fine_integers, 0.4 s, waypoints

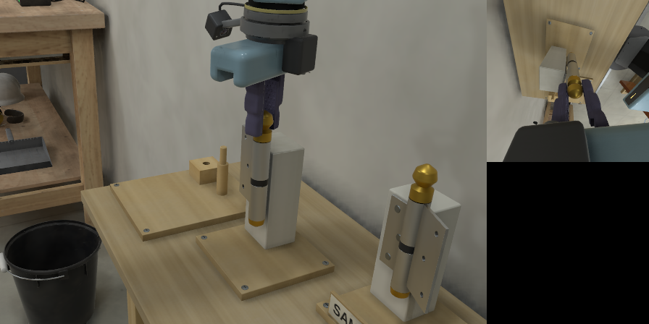R 619 -60 171, 0 -1 -100, -91 -42 0, 20. Camera 332 -520 371, 44 79 -43, 88 -47 5
61880,-6039,17072,26412,-16911,21,1990

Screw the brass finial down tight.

61817,-7068,17066,16332,-26691,40,1031
